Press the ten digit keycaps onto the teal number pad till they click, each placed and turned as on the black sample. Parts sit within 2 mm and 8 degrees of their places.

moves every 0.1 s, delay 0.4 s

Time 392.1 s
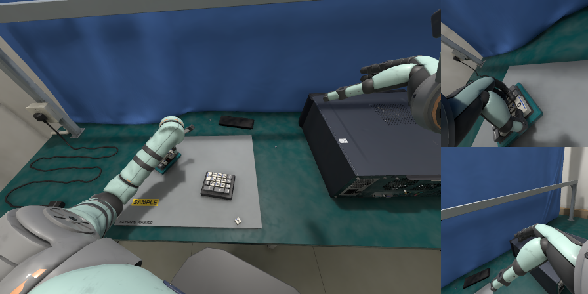C551 R549540313455556570582496557081t513490603i518589604m503590605e597573265 L438637359504600497584495446012t515479591i515445592m505463562e412611289

L499512499t500497500i500504501
L500508498t500497501
L502494498t500497501e502502501
L503480498t500496501e508504503
L502479499t500496500i500504500e508503502
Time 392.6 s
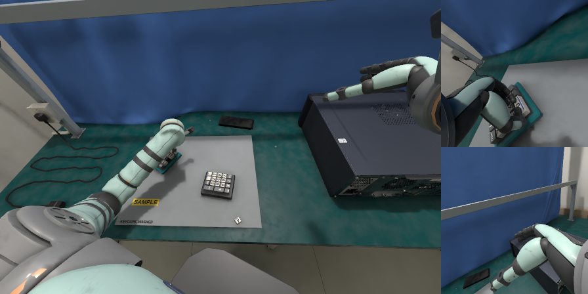C550 R549540314455555570582496557081t513490603i518589604m503590605e596573267 L438640360504600499584496446005t515475590i516452590m505463562e411610291

Lt500495500e504501501
Lt500495500
L500498498t500496500
Lt500496500i500501500
L501498499500501500500t500502500i499495500
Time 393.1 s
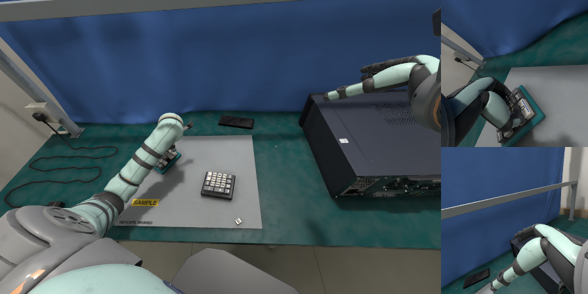C551 R549540313455556569582497557081t513490603i518589604m503590605e597573265 L438634359504600497584495446000t515471591i516455592m505463562e413611289

L504498496500505500500t500508500i499490500
L508498491501511500500t499513500i498485500
L517498482501524500500t499513501i498487500
L525498474500538501500i499492500
L531498468500546501500t500504499
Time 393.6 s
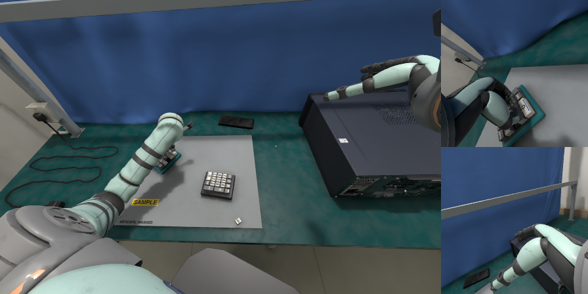C551 R549540313455556570582496557081t513490603i518589604m503590605e597573265 L439634359504600497583495445000t515467591i516455592m505463562e413611290

L534498465500550500500
L535499464500552499500
L536499465500552499500
L536498465500552499500
L535499464500552499500
